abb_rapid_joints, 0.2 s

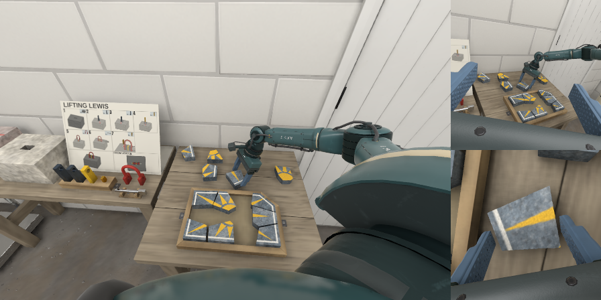R joints 52 58 -75 74 -84 59 -71, 483 -351 794, 7 34 -94, 98 -21 0, 78. L joints 11 38 38 125 -60 87 -26, 344 265 1223, 36 -93 -9, -93 -37 4, 110. Torso joints 441. Base. Head -32 42. Camera 100 -44 1376, 63 -39 -67, -53 -85 0
T_ROB_R: MoveAbsJ [52.3,57.5,-75.4,73.7,-83.8,59.4,-70.6], vmax, fine, tool0;
T_ROB_R: g_MoveTo 77.8;
T_ROB_L: MoveAbsJ [11.2,37.9,37.9,125.1,-59.8,86.6,-25.9], vmax, fine, tool0;
T_ROB_L: g_MoveTo 110.0;
Set_torso [440.9];
Set_base [0.0,0.0,0.0];
Set_head [-31.9,42.0];

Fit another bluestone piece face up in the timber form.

T_ROB_R: MoveAbsJ [51.8,57.2,-75.5,73.2,-83.9,58.8,-70.8], vmax, fine, tool0;
Set_head [-31.7,42.0];
